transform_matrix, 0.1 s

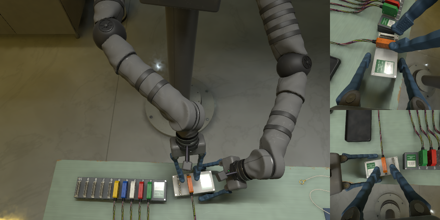R 693 155 95, 43 15 -89, 33 -94 0, 31. L 695 202 28, 22 -63 -74, -94 -34 0, 88. Camera 851 144 892, -42 -13 -90, -22 98 -4
right matrix: 0.842 0.329 0.427 0.693 0.294 -0.944 0.149 0.155 0.452 0.000 -0.892 0.095; gripper: 0.031
left matrix: 0.251 -0.942 0.223 0.695 -0.698 -0.335 -0.632 0.202 0.670 0.003 -0.742 0.028; gripper: 0.088

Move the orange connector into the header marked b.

right matrix: 0.841 0.329 0.429 0.700 0.294 -0.944 0.149 0.158 0.454 0.001 -0.891 0.083
left matrix: 0.247 -0.943 0.222 0.696 -0.700 -0.332 -0.633 0.202 0.670 0.001 -0.742 0.027; gripper: 0.048
